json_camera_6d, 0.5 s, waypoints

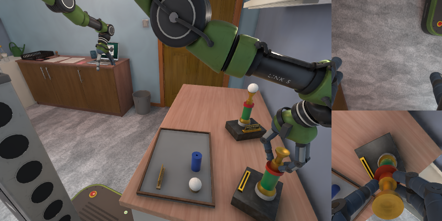R 306 136 457, 2 86 51, 53 42 -74, 20, tips 0 -19 146, 12 17 147, -12 18 147. L -420 -313 1176, 2 87 50, -44 46 -77, 126, tips 0 75 145, 12 -74 147, -12 -74 147. Base. Camera 535, -2 -86 -50
{"right": {"position": [0.306, 0.136, 0.457], "rotation": [0.850, -0.284, 0.444, 0.527, 0.420, -0.739], "gripper": 0.020, "thumb": [0.000, -0.019, 0.146], "index": [0.012, 0.017, 0.147], "middle": [-0.012, 0.018, 0.147]}, "left": {"position": [-0.420, -0.313, 1.176], "rotation": [0.896, 0.207, -0.392, -0.443, 0.457, -0.771], "gripper": 0.126, "thumb": [0.000, 0.075, 0.145], "index": [0.012, -0.074, 0.147], "middle": [-0.012, -0.074, 0.147]}, "base": [0.000, 0.000, 0.000]}

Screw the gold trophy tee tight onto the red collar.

{"right": {"position": [0.307, 0.138, 0.457], "rotation": [0.889, -0.243, 0.389, 0.458, 0.437, -0.774], "gripper": 0.001, "thumb": [0.000, 0.014, 0.127], "index": [0.012, -0.008, 0.134], "middle": [-0.012, -0.007, 0.135]}, "left": {"position": [-0.420, -0.313, 1.176], "rotation": [0.896, 0.206, -0.393, -0.443, 0.458, -0.771], "gripper": 0.126, "thumb": [0.000, 0.075, 0.145], "index": [0.012, -0.074, 0.147], "middle": [-0.012, -0.074, 0.147]}, "base": [0.000, 0.000, 0.001]}
